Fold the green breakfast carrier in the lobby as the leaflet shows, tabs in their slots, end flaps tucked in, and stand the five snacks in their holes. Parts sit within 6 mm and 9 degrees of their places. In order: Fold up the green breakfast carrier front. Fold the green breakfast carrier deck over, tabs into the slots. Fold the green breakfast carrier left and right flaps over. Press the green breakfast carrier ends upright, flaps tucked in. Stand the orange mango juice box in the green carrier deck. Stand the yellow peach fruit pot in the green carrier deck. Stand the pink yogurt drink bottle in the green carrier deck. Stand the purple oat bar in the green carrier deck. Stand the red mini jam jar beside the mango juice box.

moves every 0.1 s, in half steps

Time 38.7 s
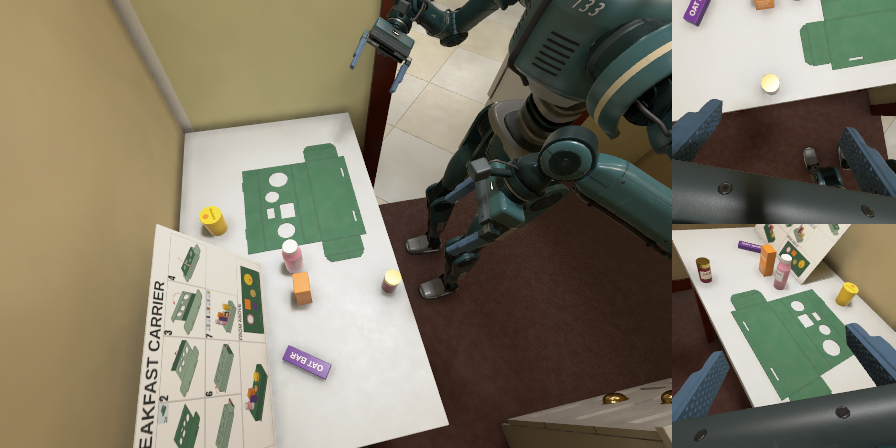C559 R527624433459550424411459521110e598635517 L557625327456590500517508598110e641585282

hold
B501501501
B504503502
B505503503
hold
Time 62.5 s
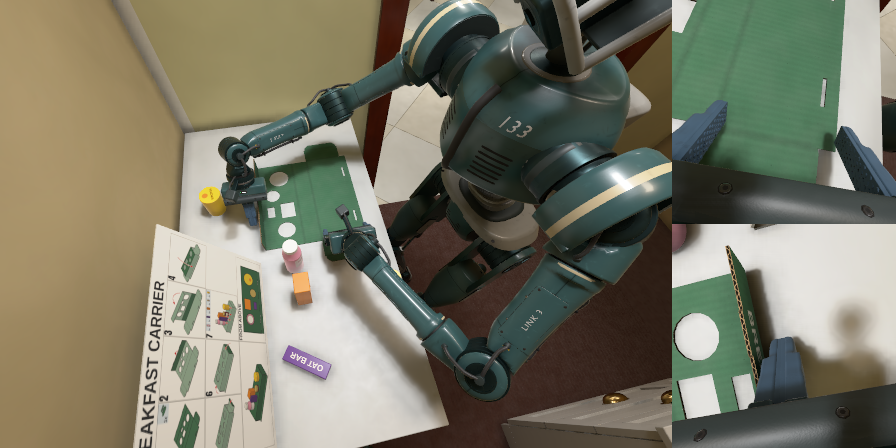C559 R446692366507592462402500480000e503642430 L510688360486573567598499521102e568646267

R502518498 L498528502
R506518499 L500532502
R510510501 L500528500
R514504502 L500520500
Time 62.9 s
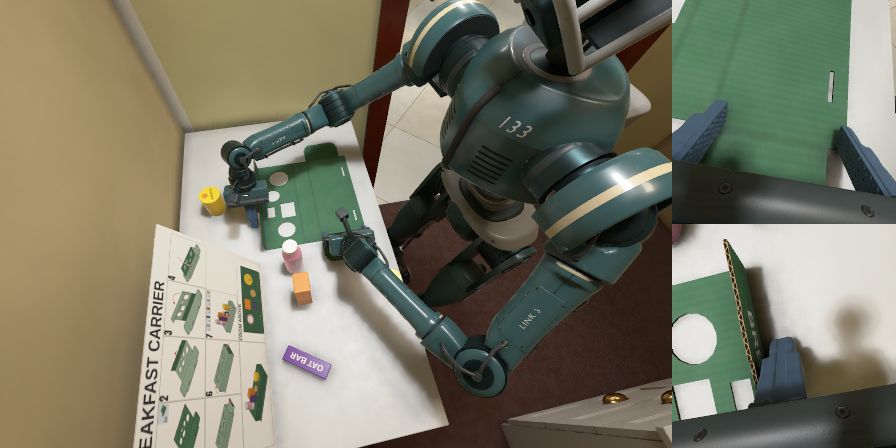C559 R446695366507592462402500480000e504643430 L510693360486573567598500520102e569647269

R516504504 L500520498
R516504504500500498500 L500522498
R514500504
R510490503
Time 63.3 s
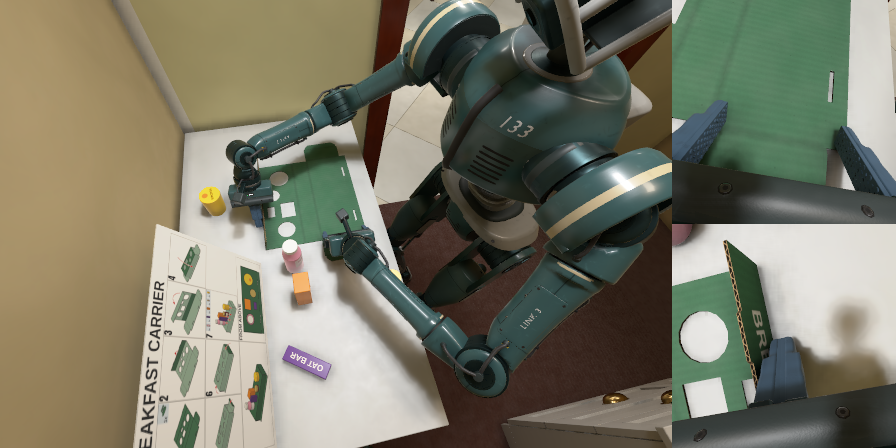C559 R449695366507592462402499480000e505644432 L510693361486572568598501519102e569647269

R508476501
R512462501
R516450502
R522444502
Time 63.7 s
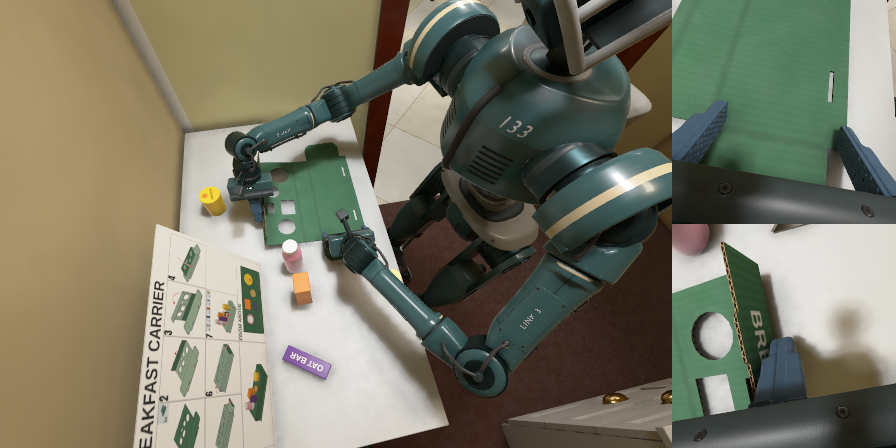C559 R450688367506592462402499480000e505643435 L510693361486572568598501519102e569647269

R528440505e500496516
R542434507500498496500
R553428510
R561432511
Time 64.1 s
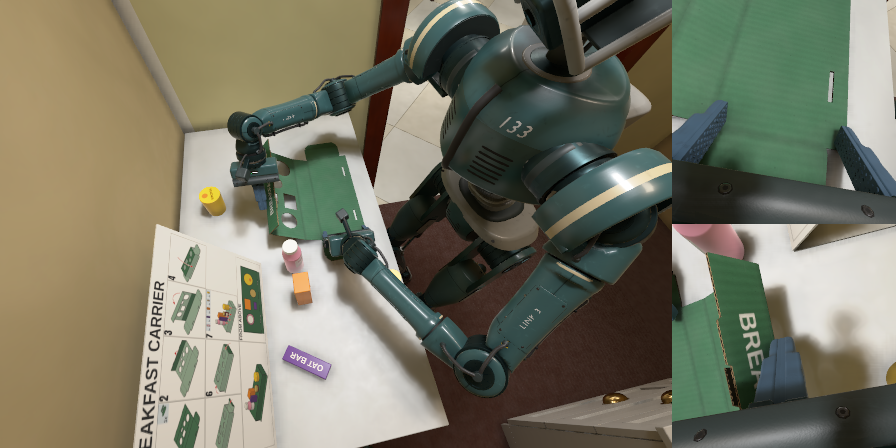C559 R457672368506592462402498480000e505641440 L510693361487572568598501519102e569647269

R565442513
R575452514
R585458517
R594468520e521492551
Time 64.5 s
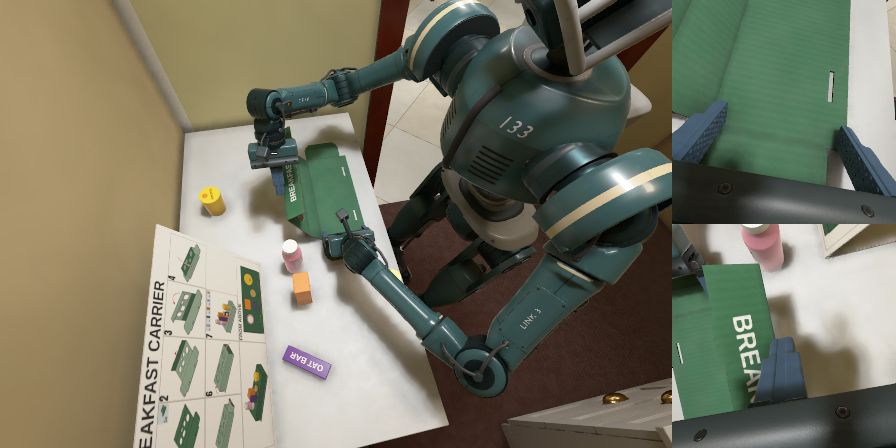C559 R471660371506592461402498480000e507640447 L510693361487572568598501519102e569647269

R600482521e524492553
R600496521
R594510520
R582520519
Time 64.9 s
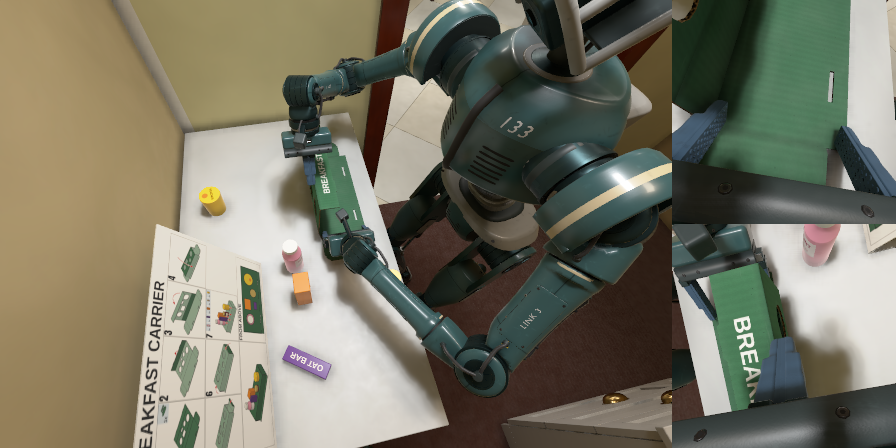C559 R491656375507592461402499480000e513639458 L510693361487572568598500519102e569647269

R573528516
R563536515
R553542514
R531542509
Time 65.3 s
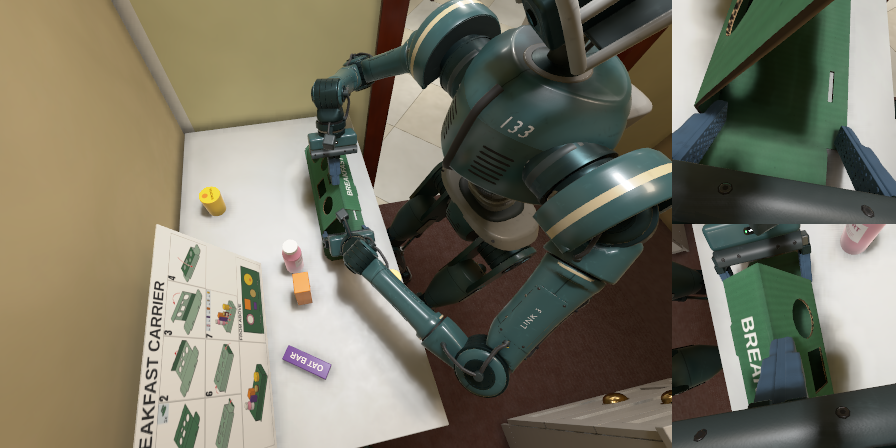C559 R506660378508592461402500480000e521639465 L510693361486572568598501519101e569647269

R510536505
R498534502
R498536502
R506546505
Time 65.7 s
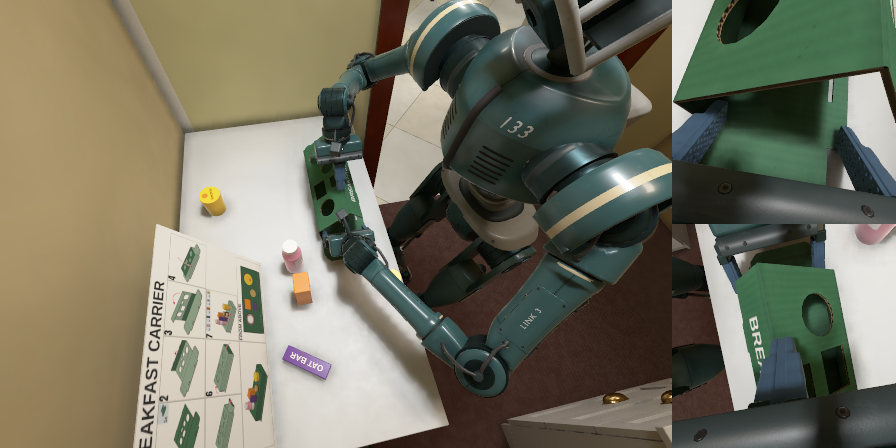C559 R508665378509592461402501479000e524640467 L510693361487572568598501519101e569647269

R513554505502502502500
R510540505
R500518502502500502500
hold
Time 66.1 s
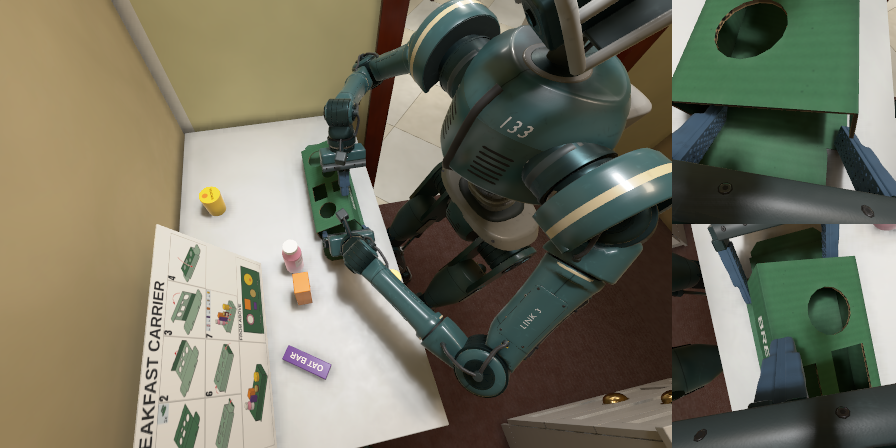C559 R511672379508592461402500480000e528641469 L510693361486572568598501519101e569647269

R494504501
hold
L502522498494498497494
L506522499
R500510502 L508522499
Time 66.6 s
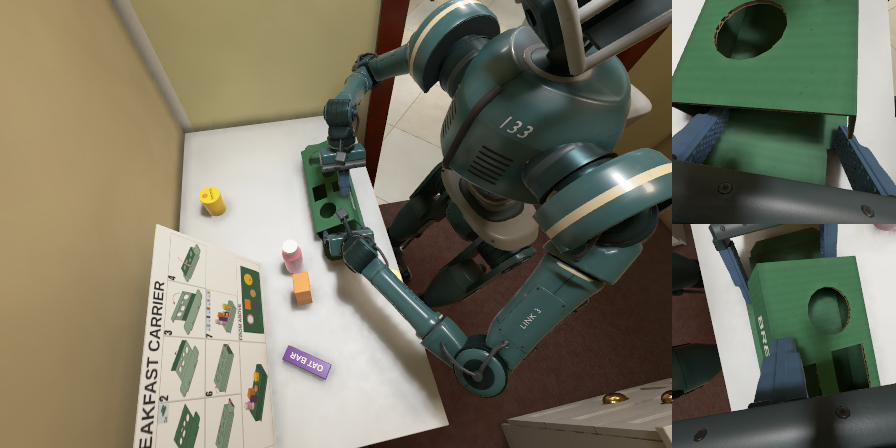C559 R511672379508592462402500479000e528641469 L510693361486572568598501519097e568647269

R513526505 L508522499
R523536507 L508522499
R521534506
R513524505e521506506
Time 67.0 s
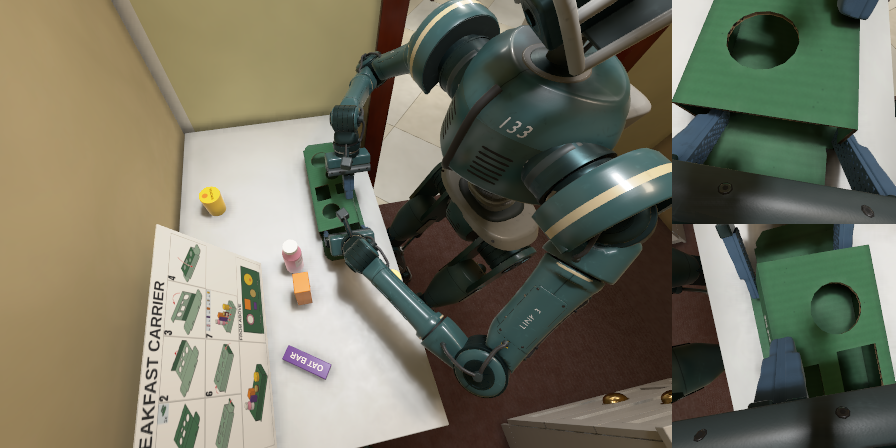C559 R515678379508592461402500480000e531641471 L510693361486572568598501519096e569647269

R506514505
R502506502
hold
hold
R504506502
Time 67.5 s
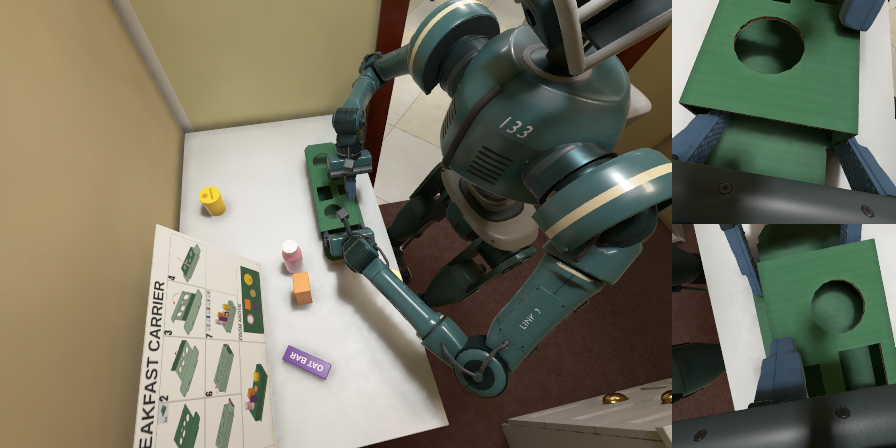C559 R515679380508592462402500480000e533642471 L510693361486572568598501520096e569647269

R508510503
R508512503
R504512500
R500510500
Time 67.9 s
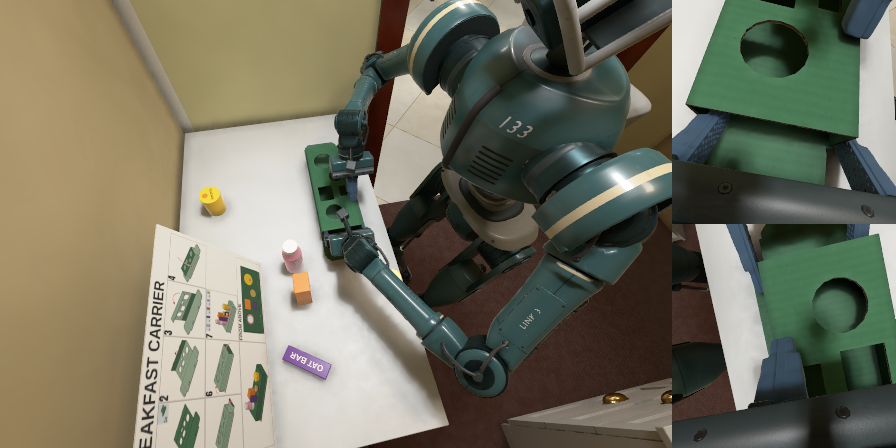C559 R517681380508592462402500480000e534642472 L510693361486572568598501520096e569647269

R500510500
hold
hold
L508522499496500498480
hold
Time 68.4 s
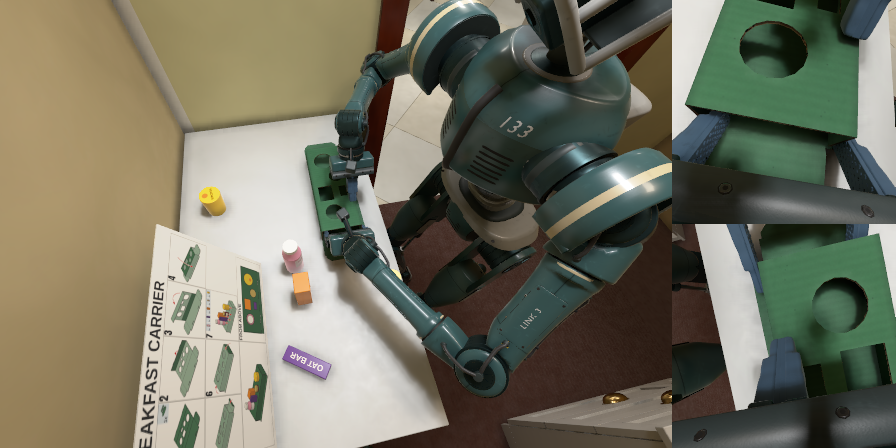C559 R517681380507592461402499480000e534642472 L510693361486572568598501519091e569647269

L506522499496498498500
R500510500
hold
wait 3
R500512500 L500508496
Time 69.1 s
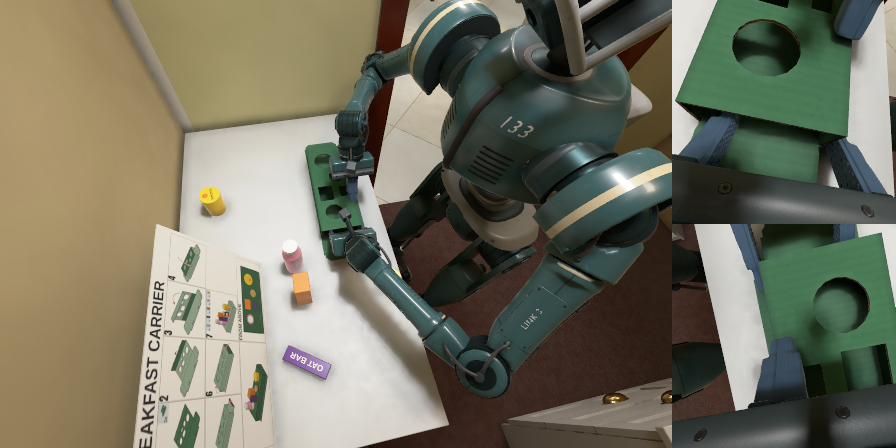C559 R517681380507592462402499480000e535642472 L511693361486572568598500519079e569648269

R498514500 L504496496
R498516500 L508482485
L507468475
R498514500 L505464468
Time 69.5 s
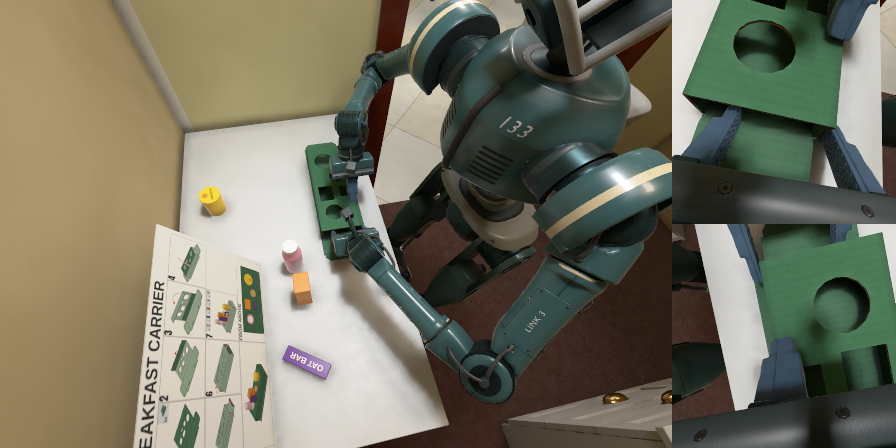C559 R517682380508592461402500479000e535642472 L513689358486573566598500520076e570646266

R498508500 L505468470
R500488500 L502478478
R500470500 L501488488
R500470500 L500494496
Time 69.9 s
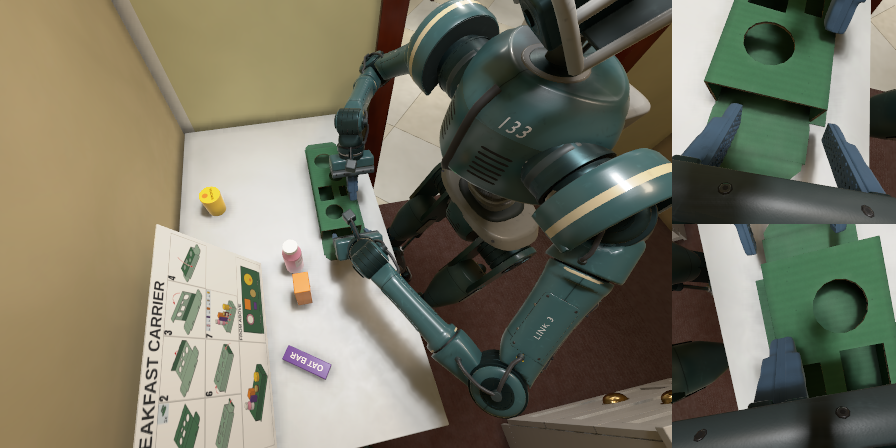C559 R517679380508592462402500479000e533642472 L513684353486574566598500520076e572643262

hold
hold
hold
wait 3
L502502502
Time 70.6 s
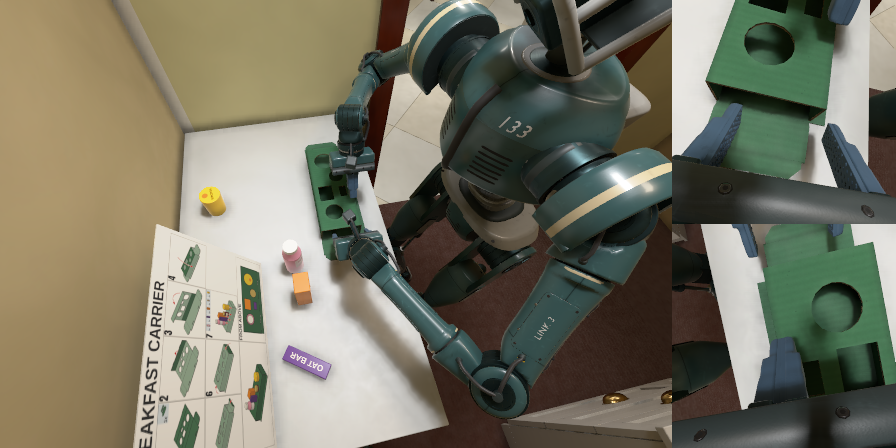C559 R517677380508592462402500480000e533641472 L513684353486574566598500520076e572643261

hold
hold
hold
Re509512493
R500500498e524530483
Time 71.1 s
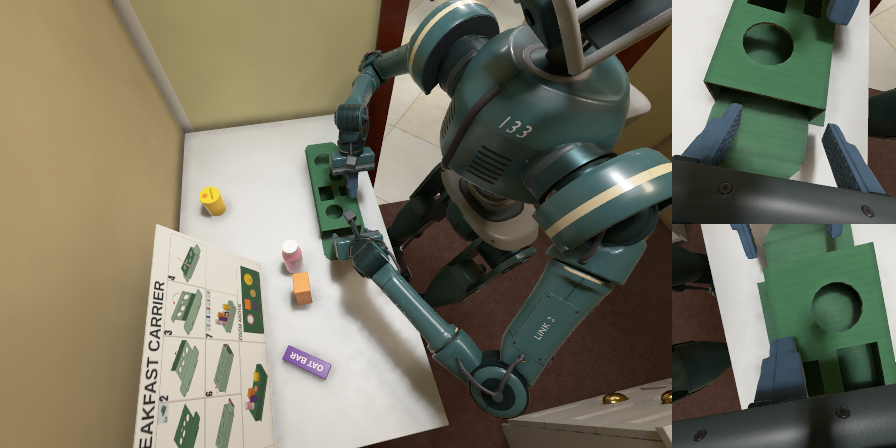C559 R517677380508592462402500480000e534642471 L514684354486574566598500520076e572643262

R500500498e535542474
Re541544470
R500502502e537540472
Re522524482
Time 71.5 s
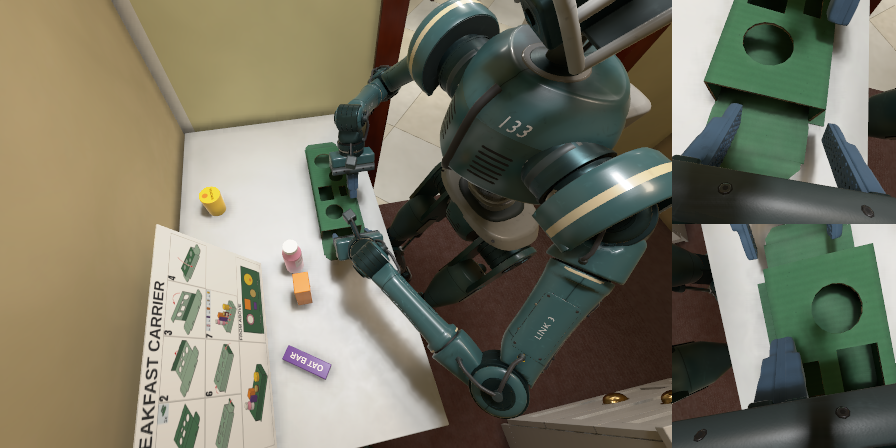C559 R517677380508592462402500480000e541651466 L514684353486574566598500520076e572643262

hold
hold
R496500502500502500500 L498500498500498500460
R475496511500514500500 L497498494498486496460
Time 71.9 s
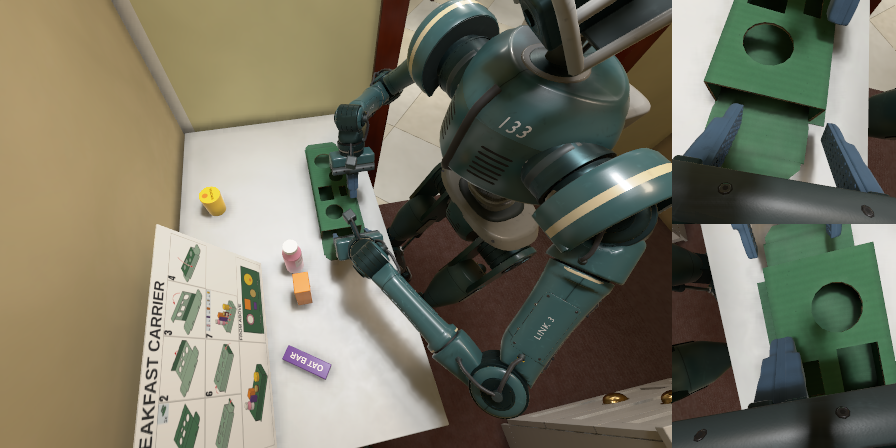C559 R516677380508592462402500480000e542652465 L513684353486574566598500521070e572643261

R453492525500526498500 L493496489497470494460
R443496542500534498500 L491498487495464491460
R444502556500538500500 L490500485493462491460
R448506567500538500500e536478534 L490502483493462491460
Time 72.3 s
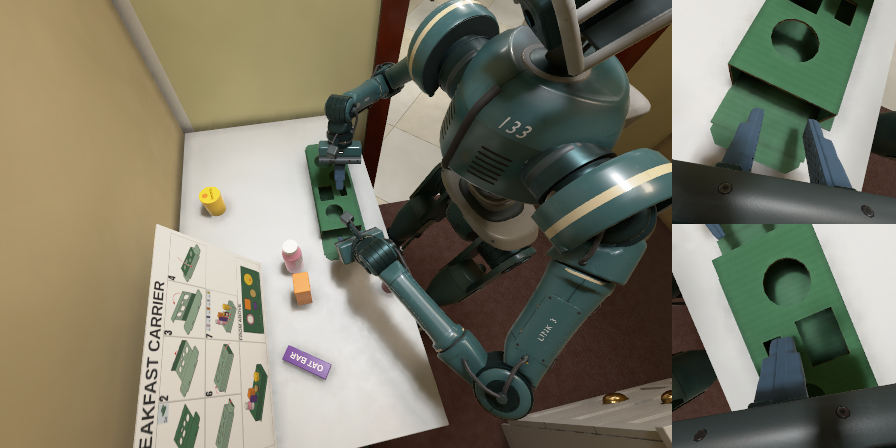C559 R506676388500592461400501502000e544648470 L512684351475577559590496543034e574644261

R454508571502536500500e543480531 L492502483495462491466
R458510572502536500500e545482527 L492504483495462491500
R464510573502536500500e546484523 L492504485495462491500
R470508573500538500500 L492504483493462491500
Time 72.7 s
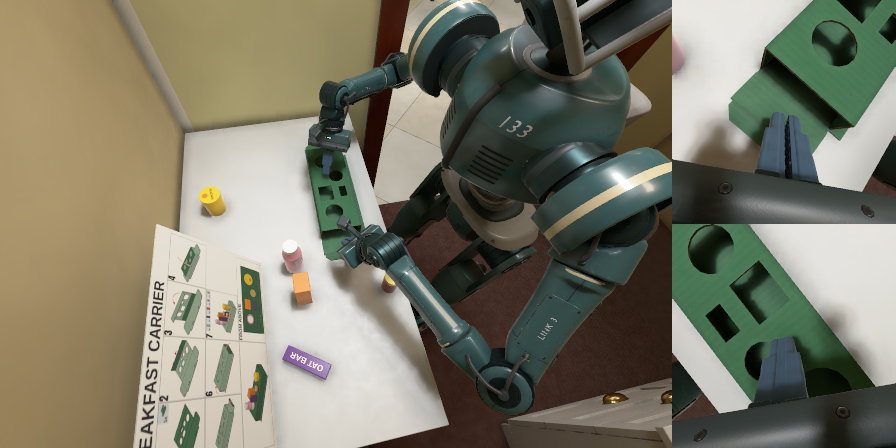C559 R497678403490592463404501528000e554644476 L510684347465581548574493567000e577647263

R476506572500538500500 L494504483493462491500
R484504571502536500500 L494504483495462493500
R489502567502536500500 L492506483495462493500
R493500564502536500500 L492506481493462491500
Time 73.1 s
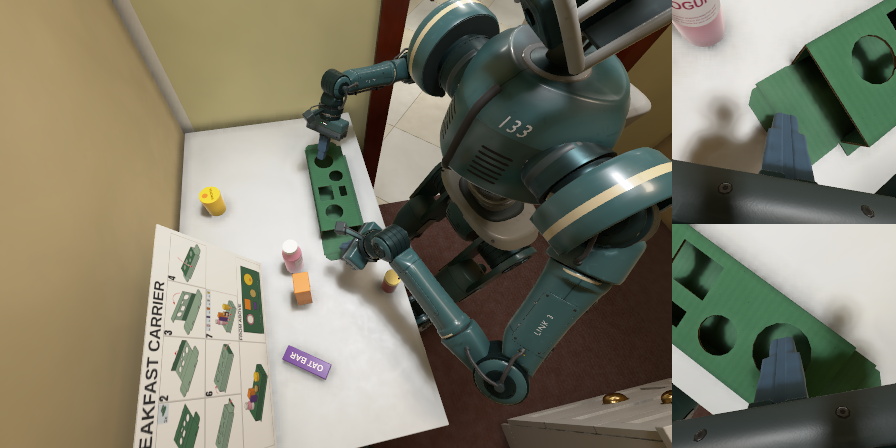C559 R493679416481592467413501550000e564643478 L509685344459584535555492583000e578650267

R495500560500538500500 L494506481493462491500
R496500558500538500500 L494506481493462491500
R498502556502536500500 L496506483495462491500
R498504554502536498500 L496508483495462491500
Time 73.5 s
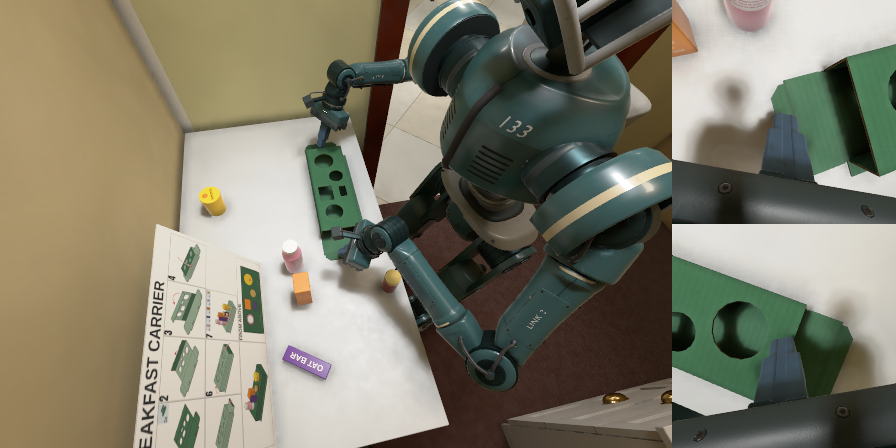C559 R492679430472592474433500574000e574643476 L507686339457588518526494596000e577654272

R494506552502536498500 L496508481493462491500
R486512555500536500500 L496508483493464491500e478502518
R480520558500536500500 L498508484495462491500e467488504
R477526560500536500500 L498510484495462491500e460480500
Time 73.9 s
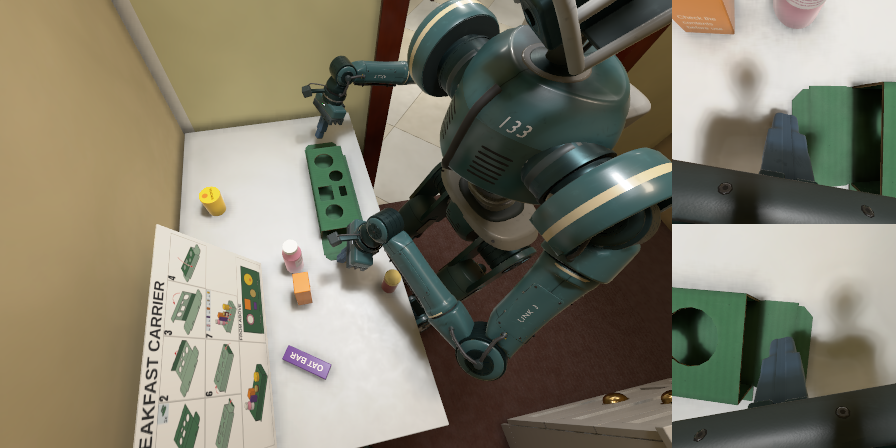C559 R489681442467593482454501589000e578645474 L506688336459591502498497600000e573654276

R478532556502536500500 L497510488495464491500e460478502
R481538548502536500500 L499508492494478495500e474486501
R486540537500532500500
R492526521500520500500
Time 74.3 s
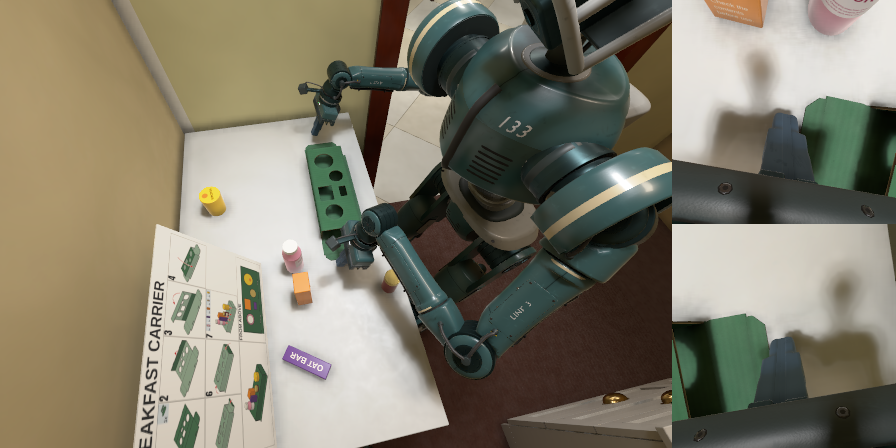C559 R485689452463593491478500598000e579648470 L506689334463593493481500598000e567651276

hold
hold
hold
hold
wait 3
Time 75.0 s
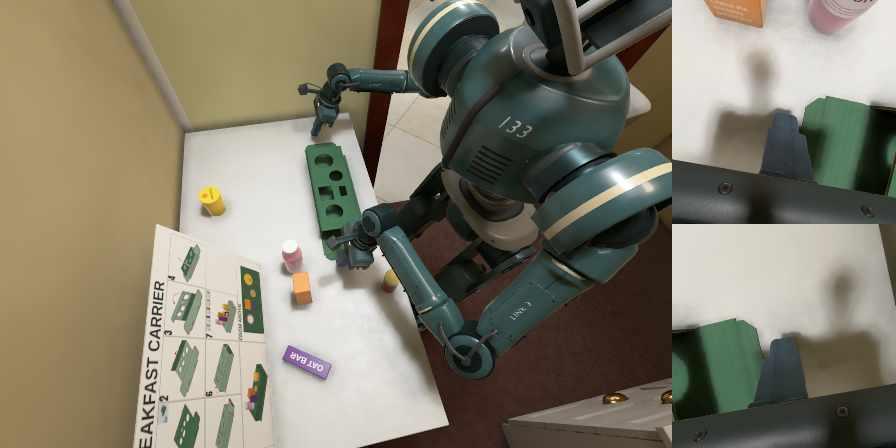C559 R485690453463593493481500598000e579649469 L506689334463593493482500598000e567651276

R501512494 L500514500e497494494
R499526488 L502528502502498498500e491488491
R500530486 L501530506e489488493
R502522486 L499522510e488492501
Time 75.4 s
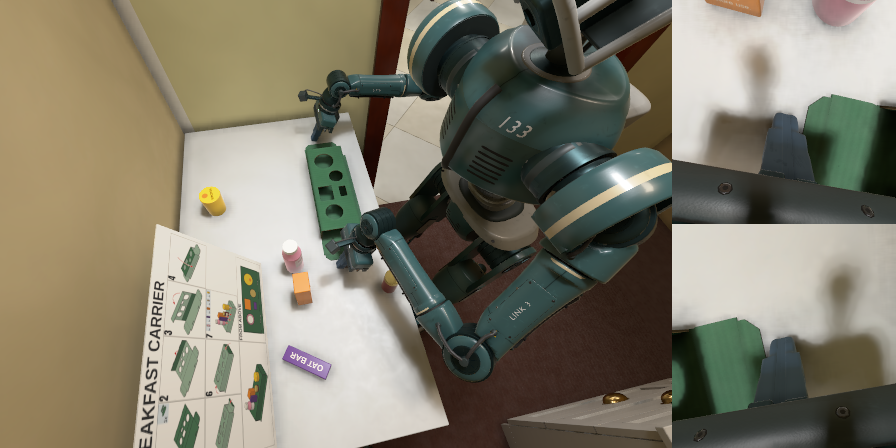C559 R485694451463593493481500598000e579650468 L506694335464593493481500598000e566650275

R504512484 L496510518e483494508
R505506476500500498500 L495508526e480496514
L495508524e487498513
R502506486
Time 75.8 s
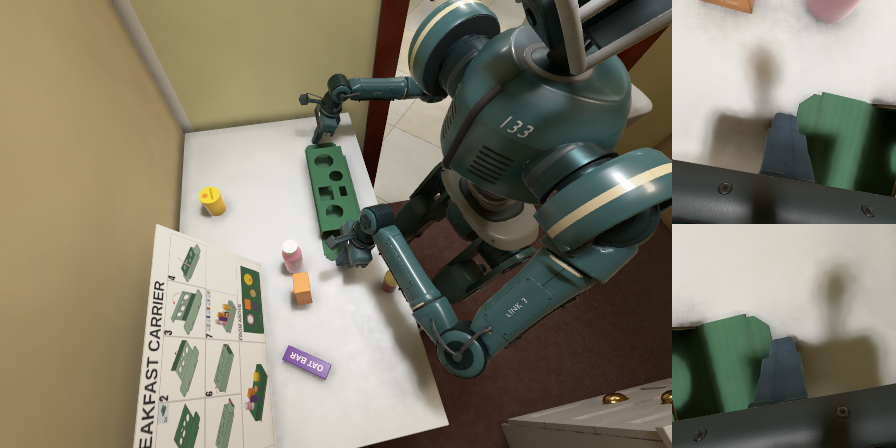C559 R486694449463593495482498598000e579651467 L506694337464593492480501598000e563648276

hold
hold
R499494492 L497496510e488490497
R499482490 L497482510e479478492
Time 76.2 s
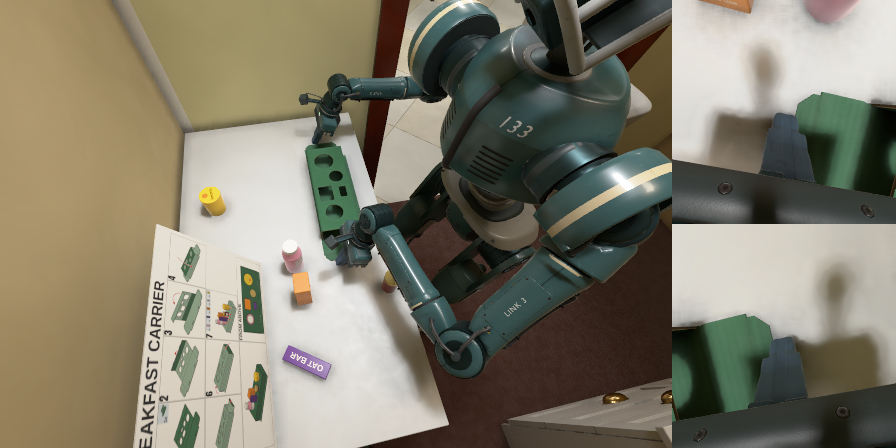C559 R485694449463593495482498598000e579651467 L506694337464593492480501598000e562647276

R499468488 L497468512e476478495
R504462482 L500460518e478484502
R505456474 L497454528e465474508
R506452464 L494450538e448458512
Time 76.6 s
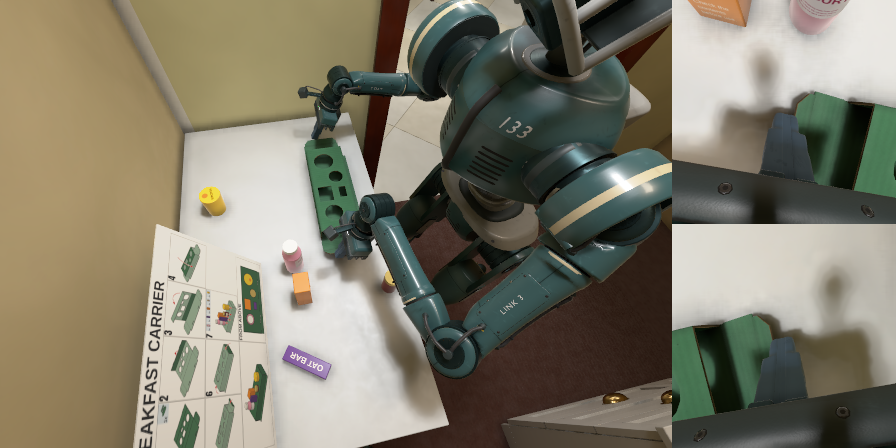C559 R486687446463593495482498598000e577651468 L505687339464593492480501598000e556642275

R509456453 L491454547e443456524
R510464445 L490464555e446462534
R510478445 L490478557e453468541
R510492449 L490490551500500500500e465482540
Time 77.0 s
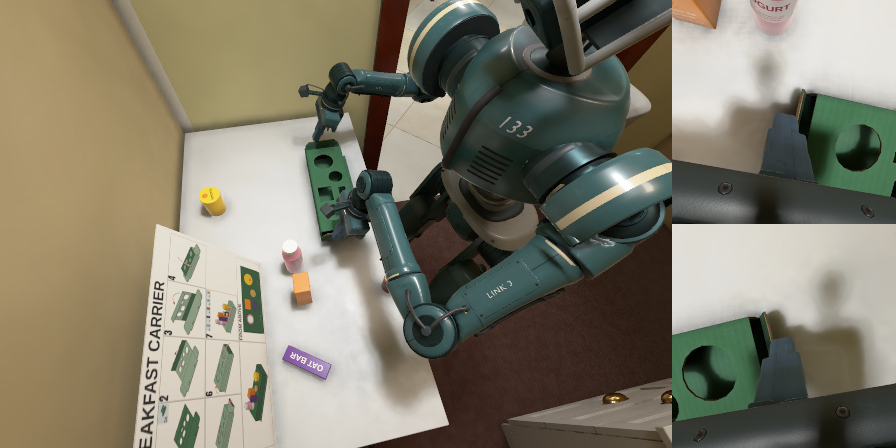C559 R488678436463593494482499598000e573652468 L503678350464593493481500598000e545634281

R507502458 L494498540
R505510468 L495504528
R504518480 L496512520
R502522484e507508487 L496518518
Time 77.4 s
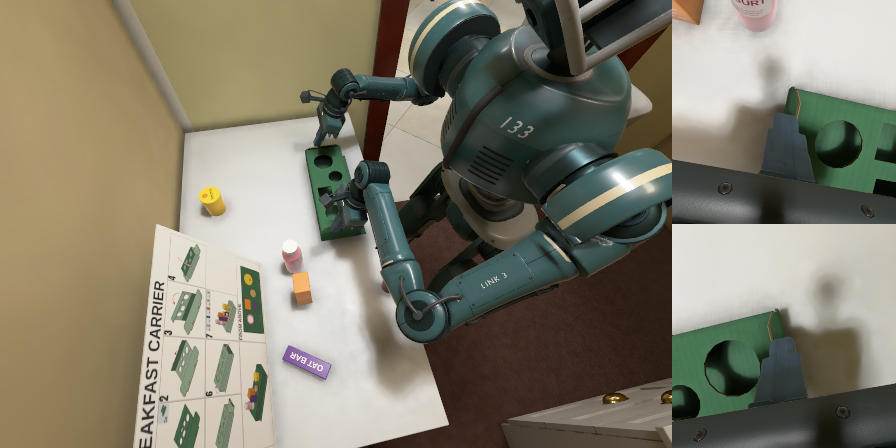C559 R489679430462592494482499598000e572653466 L502679355463593492480501598000e542633287

R501524492e509508489 L497520512
R500524498 L500522504
R500524504 L500522498
R499524510 L501522492
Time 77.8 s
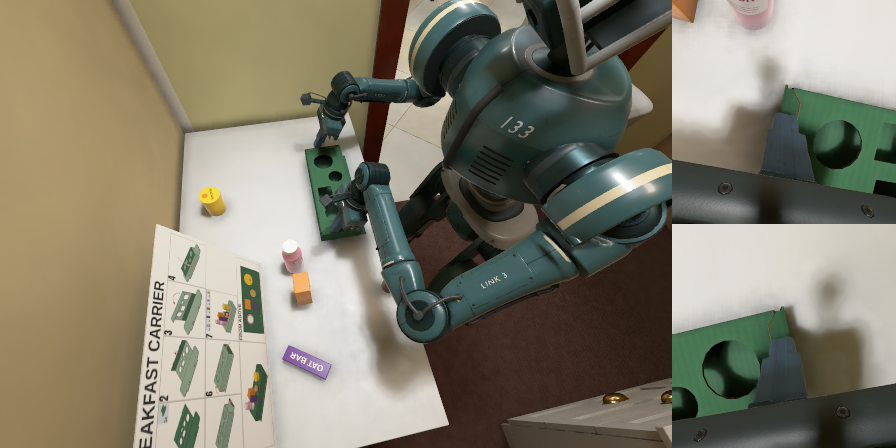C559 R489680430462592494482499598000e573654465 L502680355463592493480500598000e542634287

R496524518 L504524484
R496522522 L504524478
R496520516 L504520484
R500512502 L501518494
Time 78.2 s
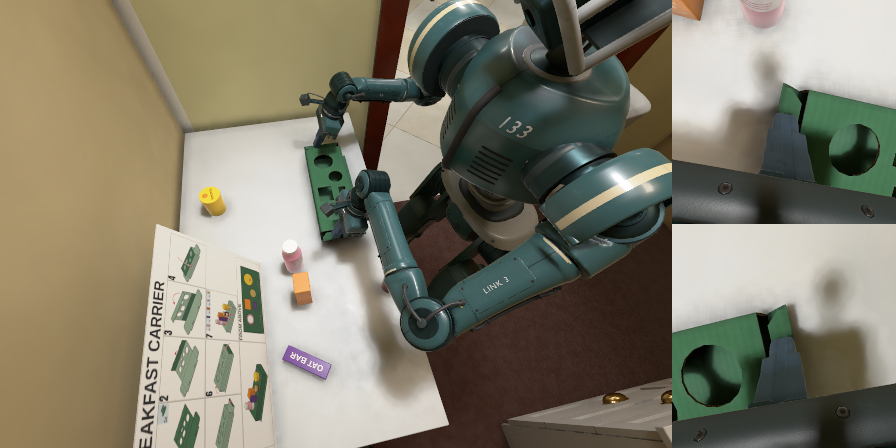C559 R488683434463593493482500598000e574653466 L503683352463593493481500598000e544635284

R501504490 L499508508
R504500484 L496502514
R503494490 L499496510
R500488502 L500488498
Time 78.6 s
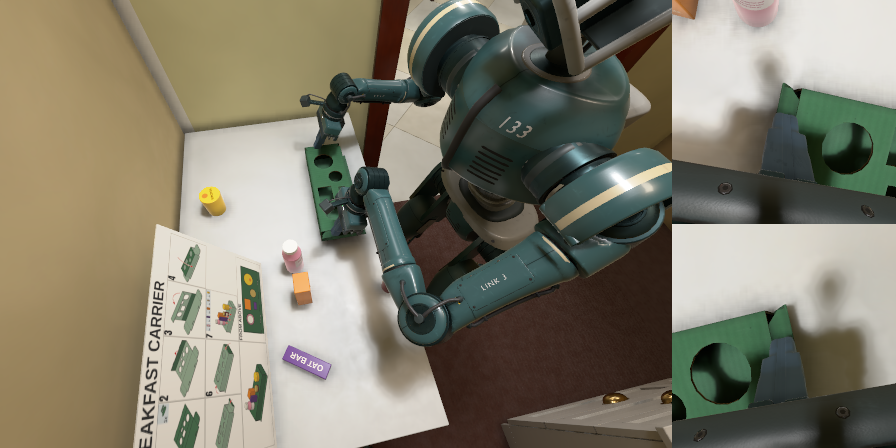C559 R489683432463593494482499598000e574654465 L502682354463593493481500598000e543635285

R495488526 L505488474
R491492543 L509494455
R494498536 L508498465
hold
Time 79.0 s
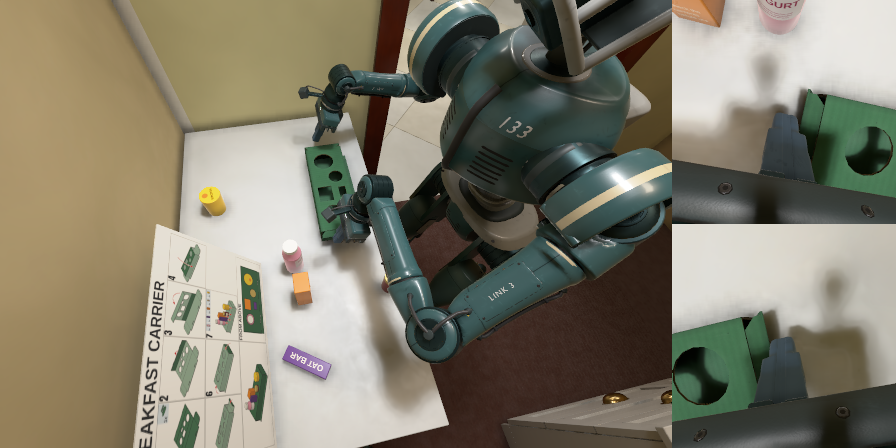C559 R487681438464593493481500598000e574652467 L504680347463593493481500598000e546634279

hold
hold
R498516498 L498516498
R499528492 L498528502
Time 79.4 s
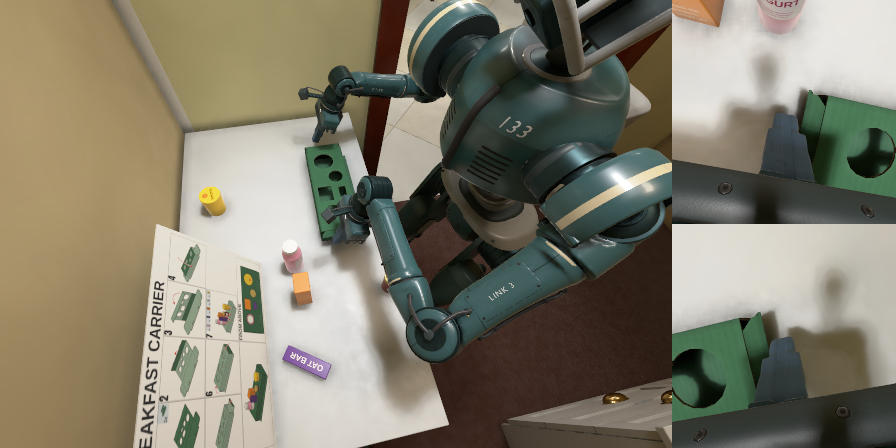C559 R487683438464593493482500598000e575652467 L504682347464593493481500598000e546634279

R503522476 L496524518
R506508464 L492508535
R506502466 L492500533
R505502472 L495502526
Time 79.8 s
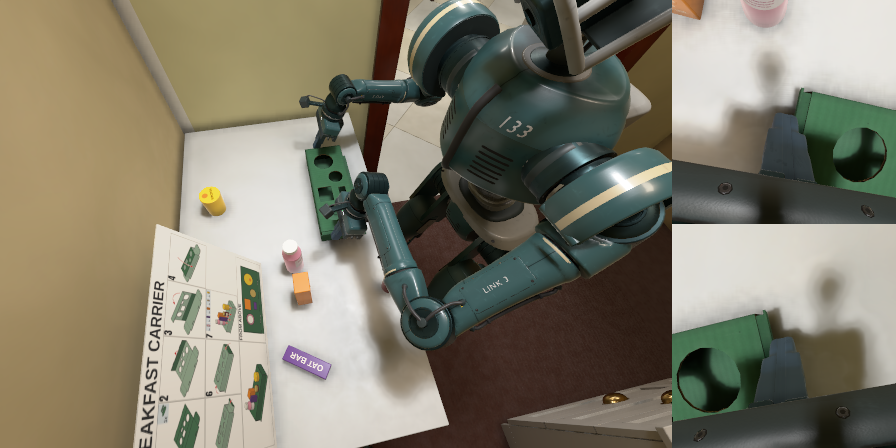C559 R488685433463593495482498598000e574653465 L502684352464593491480501598000e545635284

R505502474 L498502522
R505502472 L497502524
L497502524
hold
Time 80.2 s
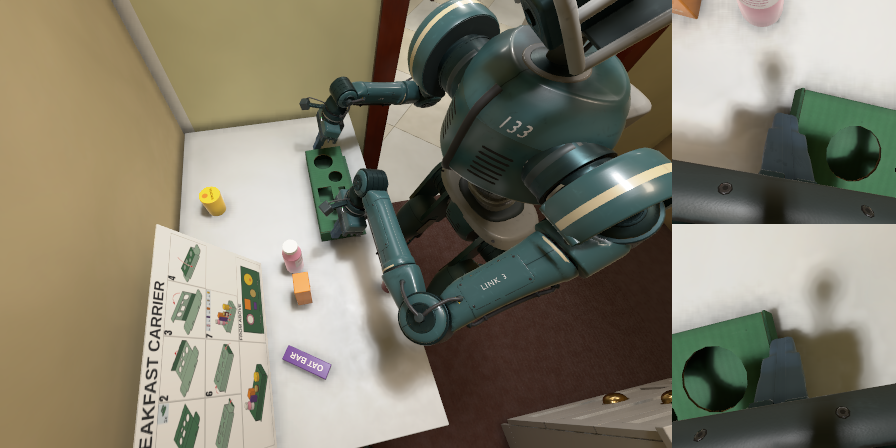C559 R488684432463593496483497598000e574654465 L502684353464593490480502598000e544635286

hold
R503504490 L499504510
R500504498 L500504502
R499502512 L503504488
R495502526 L507504477
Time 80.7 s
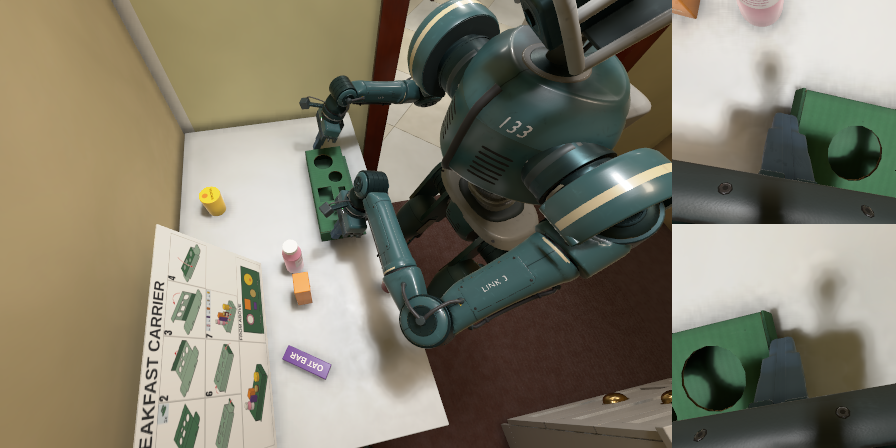C559 R488685433463593494482499598000e574653465 L503684352464593492481500598000e545636284

R496500522 L504500478
hold
R500500502
hold
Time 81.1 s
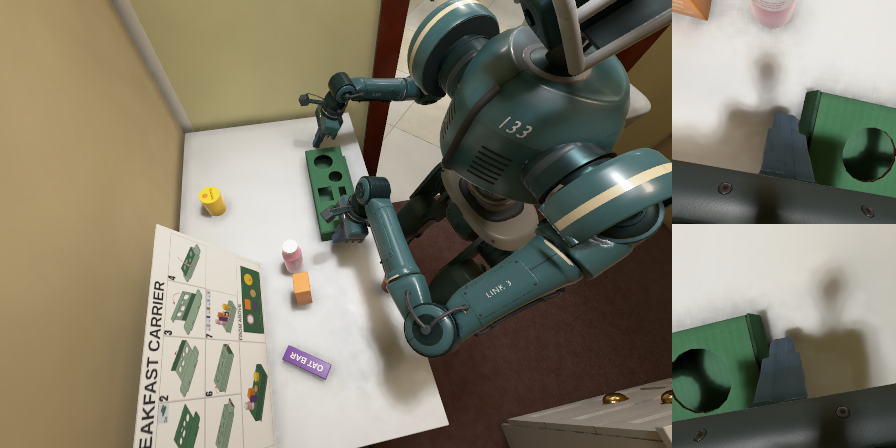C559 R487685435463593493481500598000e575653466 L503684349463593493481500598000e546635281

hold
hold
hold
L500500498
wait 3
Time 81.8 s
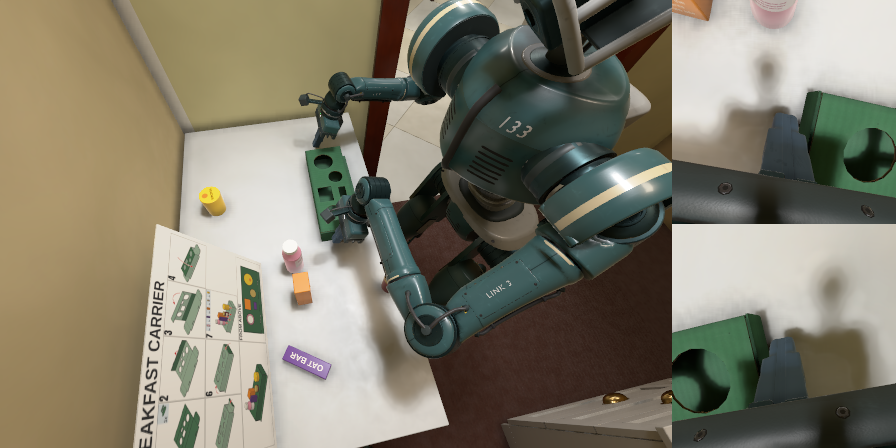C559 R487685435464593493481500598000e575652466 L503684349463593493481500598000e546635281

R497478506500500500540 L501476494500504500540
R495452511500500500540 L499452488500508500540
R486432521500500504540e472494513 L494450483502520502540
R477426526500500504538e464492514 L490464479504532504540
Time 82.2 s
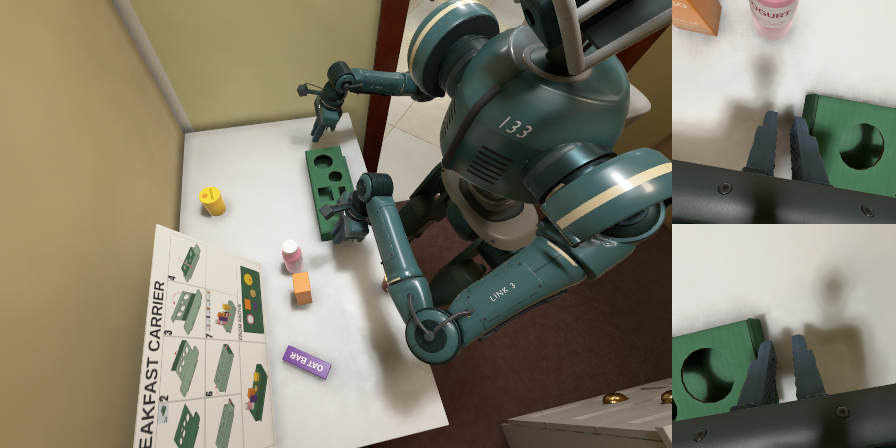C559 R486676438463592493482500598021e572652468 L503677347463593496488499599019e545632277

R475422529500500504500e460488520 L485472474504538504540
R479424528499498506500 L483476474504538504534
R487438523 L483478474504538504500
R494454517500500504500e484482520 L483480472504536504500
